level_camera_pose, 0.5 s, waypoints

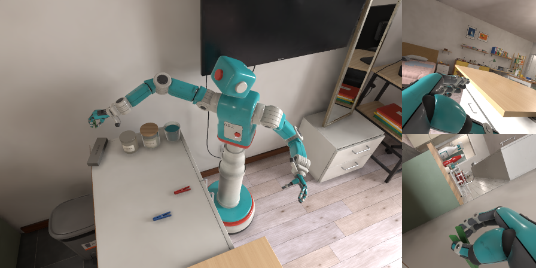R -478 727 803, -56 83 -3, -78 -54 -31, 12, tips 10 18 83, 16 41 84, 4 40 83, -7 28 39, -14 26 35. L 339 807 503, -79 23 -57, -50 30 81, 63, tips 10 8 81, 14 -69 82, 3 -70 83, -8 -70 80, -19 -69 68. Camera 899, 0 70 71, 100 1 0
R380682451444583497422446469012t500500500i500500500m500500500r500500500l500500500 L585702376421523443450530581063t500500500i500500500m500500500r500500500l500500500

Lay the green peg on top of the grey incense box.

R380694451444583497422446469000t500510498i499495498m500495498r500500499 L585714376421523443450531581063
